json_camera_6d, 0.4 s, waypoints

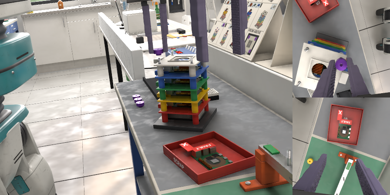R 131 -82 636, 11 95 31, 92 -21 33, 64. L 30 -126 919, 11 95 31, -99 11 1, 24. Base. Camera 379, -11 -95 -30
{"right": {"position": [0.131, -0.082, 0.636], "rotation": [-0.379, -0.245, 0.892, 0.919, -0.213, 0.332], "gripper": 0.064}, "left": {"position": [0.030, -0.126, 0.919], "rotation": [0.019, 0.305, -0.952, -0.994, 0.108, 0.014], "gripper": 0.024}, "base": [0.000, 0.000, 0.000]}

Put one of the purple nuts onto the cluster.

{"right": {"position": [0.131, -0.082, 0.637], "rotation": [-0.380, -0.241, 0.893, 0.918, -0.214, 0.333], "gripper": 0.064}, "left": {"position": [0.032, -0.110, 0.923], "rotation": [0.021, 0.302, -0.953, -0.994, 0.111, 0.013], "gripper": 0.000}, "base": [0.000, 0.000, 0.000]}
